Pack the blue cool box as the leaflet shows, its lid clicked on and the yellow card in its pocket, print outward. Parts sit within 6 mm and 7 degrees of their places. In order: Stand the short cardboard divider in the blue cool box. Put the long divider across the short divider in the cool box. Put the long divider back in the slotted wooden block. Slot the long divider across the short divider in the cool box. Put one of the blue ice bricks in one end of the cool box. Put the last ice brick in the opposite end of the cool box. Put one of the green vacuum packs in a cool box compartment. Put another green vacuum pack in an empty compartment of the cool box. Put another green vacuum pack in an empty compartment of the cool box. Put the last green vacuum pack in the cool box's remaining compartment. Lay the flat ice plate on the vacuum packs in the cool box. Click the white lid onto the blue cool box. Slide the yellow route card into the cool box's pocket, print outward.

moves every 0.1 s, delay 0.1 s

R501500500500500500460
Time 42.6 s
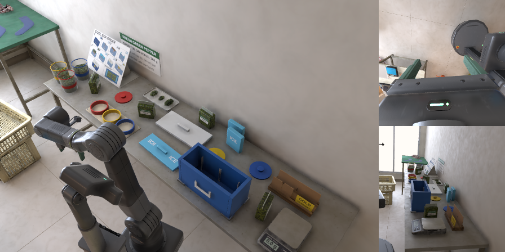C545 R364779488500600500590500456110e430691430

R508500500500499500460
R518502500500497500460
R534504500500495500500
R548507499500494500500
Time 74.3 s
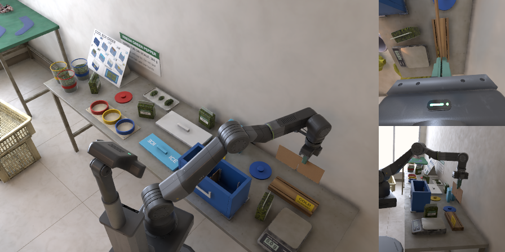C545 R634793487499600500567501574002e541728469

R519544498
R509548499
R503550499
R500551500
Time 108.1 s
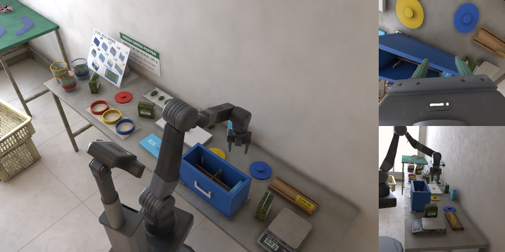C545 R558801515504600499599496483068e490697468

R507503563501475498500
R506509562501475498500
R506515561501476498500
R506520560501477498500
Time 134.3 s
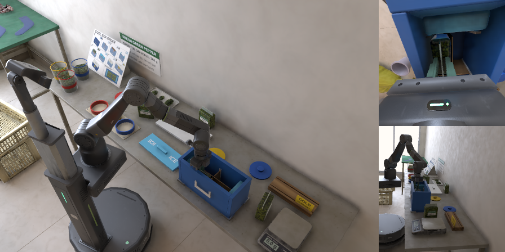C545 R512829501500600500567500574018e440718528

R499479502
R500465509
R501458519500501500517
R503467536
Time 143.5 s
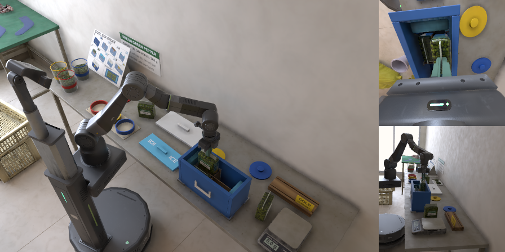C545 R522810512501600500568500574003e438716534

R499534501
R499529501
R499520500
R498513500500500500515
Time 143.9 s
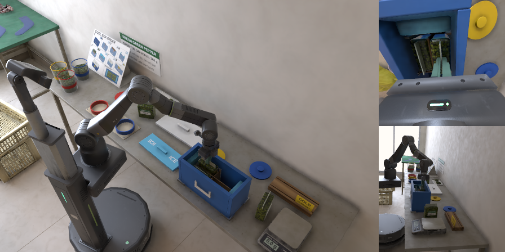C545 R522825512501600500568500574003e443721534

R498506500
hold
hold
hold
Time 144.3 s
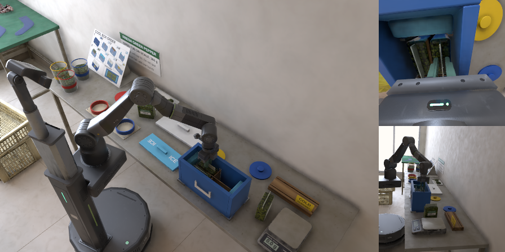C545 R521829512501600500568500574018e444722534

hold
R499490500
R499478501
R495462504
R489452510500499500517
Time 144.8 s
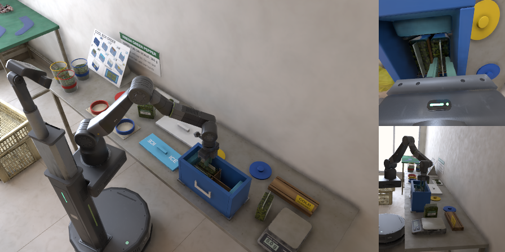C545 R522825512501600500568500574018e443721534

R478455521500497500500
R468465532500495500500
R461478540500494500500
R457488543500494501500
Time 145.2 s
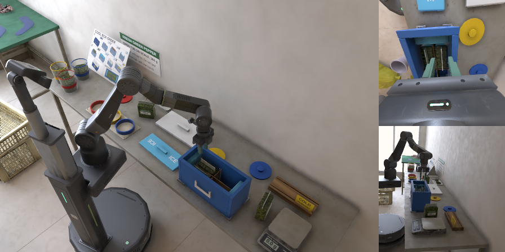C545 R513806521501600500564500577035e429709538

R456492544500494501500
R456493544500494500500
R456494545500494500500
R457495545501494501500
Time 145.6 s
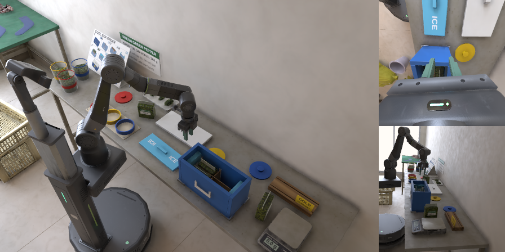C545 R493802540501600499557500582035e412699545

R458496546501494501500
R459498547500494500500
R461500549500494500500
R462501550501494501500
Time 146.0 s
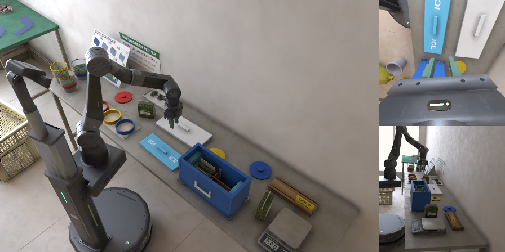C545 R475801560501600499549500587035e396694550

R464503551501494501500
R465504551500493500500
R467506552500493500500
R468508553501494501500
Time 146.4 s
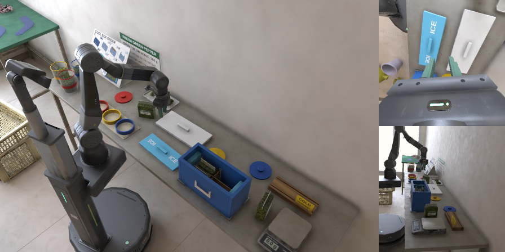C545 R458802582501600499540501592035e387692553

R470510555501494501500
R471511555501494500500
R472512555501494500500
R473512555501494501500
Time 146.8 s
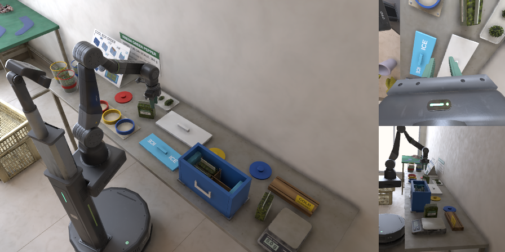C545 R444806606501600499531501595035e385693561

R473512556501494501500
R473514554501494500500
R476521548501495500500
R481527539501496501500
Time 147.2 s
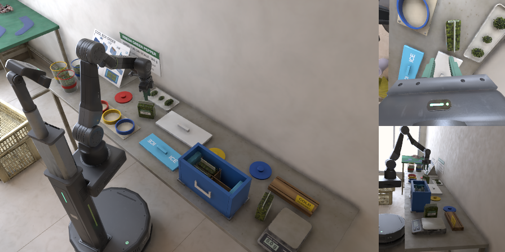C545 R432812630501600499522501597035e384696574

R489528524
R496523509
R500512501
R500503499
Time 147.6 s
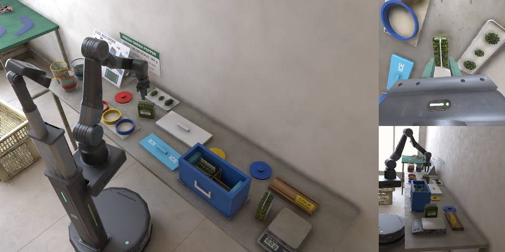C545 R426824641500600499519501598035e386702586

R500500499
hold
hold
hold
R500499498
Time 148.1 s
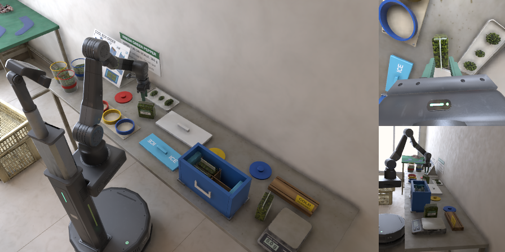C545 R426825641500600500519500598035e386702587

hold
hold
R500499499
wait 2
R500505498500501499500
R500510497500503499500
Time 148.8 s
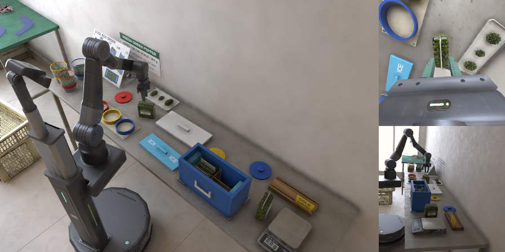C545 R427824641500600500519500598035e386702587

R499513497500503500500
R499515498500502500500
R500515499
R500512499500500500465
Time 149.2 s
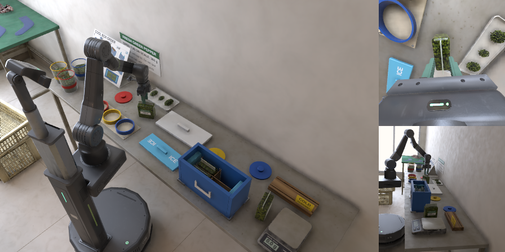C545 R427830640500600500522500597035e387704590

R500507499
R499503499
R499501499
hold
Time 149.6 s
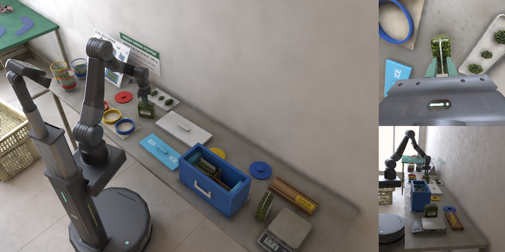C545 R427834640500600500522500597012e389706592

hold
R500491499
R500481499
R500465499
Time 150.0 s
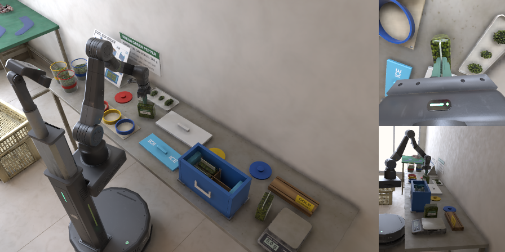C545 R427832640500600500522500597003e388705591

R500452499
R499444499
R500442499
R503442495500502500500
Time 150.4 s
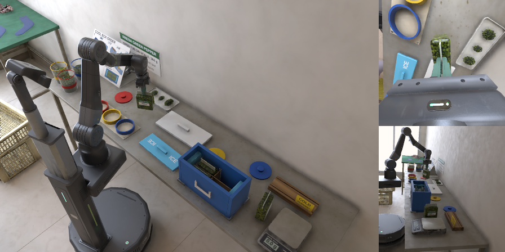C545 R427811640500600500522500597003e384699580

R507444489500505500500
R512449480500510500500
R518455471500513500500
R523465463500516499500
